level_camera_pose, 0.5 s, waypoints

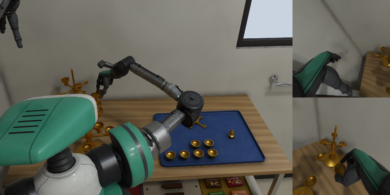R -209 752 1097, -35 92 -20, -48 0 87, 22, tips 16 21 124, 15 72 125, 7 45 62, -10 43 56, -22 41 51. L -440 380 861, -9 99 8, 75 12 -65, 96, tips 15 12 123, 21 -106 124, 4 -106 125, -13 -107 122, -28 -104 102. Base. Camera 967, 1 58 81, 100 -1 0
R448688524465592480452500587022t500500500i500500500m500500500r500500500l500500500 L390595465491599508575512435096t500500500i500500500m500500500r500500500l500500500 B500500500

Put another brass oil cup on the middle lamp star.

R427683533464592483458500591008t502520495i502480495l501499501
